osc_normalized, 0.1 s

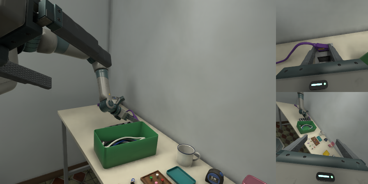R 562 -232 550, 30 83 -47, 90 -8 42, 128. L 540 615 54, 60 59 -55, 70 -71 0, 55. Camera 737 -546 627, -16 94 -30, 98 19 8

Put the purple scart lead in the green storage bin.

[0.001, 0.002, 0.000, 0.000, 0.000, 0.000, -1.00, -0.005, -0.003, 0.018, 0.000, 0.000, 0.000, 0.29]
